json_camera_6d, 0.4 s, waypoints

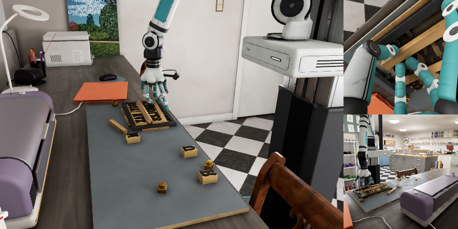R -76 -57 1168, -1 93 38, -95 10 -29, 18, tips 0 -19 146, 89 -29 145, 10 13 145, -10 13 145, -89 -29 145. Base. Camera 436, 1 -93 -37
{"arm": {"position": [-0.076, -0.057, 1.168], "rotation": [0.303, 0.362, -0.882, -0.953, 0.101, -0.286], "gripper": 0.018, "thumb": [0.000, -0.019, 0.146], "index": [0.089, -0.029, 0.145], "middle": [0.010, 0.013, 0.145], "ring": [-0.010, 0.013, 0.145], "little": [-0.089, -0.029, 0.145]}, "base": [0.000, 0.000, 0.000]}

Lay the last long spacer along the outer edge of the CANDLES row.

{"arm": {"position": [-0.076, -0.060, 1.167], "rotation": [0.303, 0.362, -0.882, -0.953, 0.101, -0.286], "gripper": 0.022, "thumb": [0.000, -0.019, 0.146], "index": [0.089, -0.029, 0.145], "middle": [0.011, 0.015, 0.145], "ring": [-0.013, 0.016, 0.146], "little": [-0.089, -0.028, 0.145]}, "base": [0.000, 0.000, 0.000]}
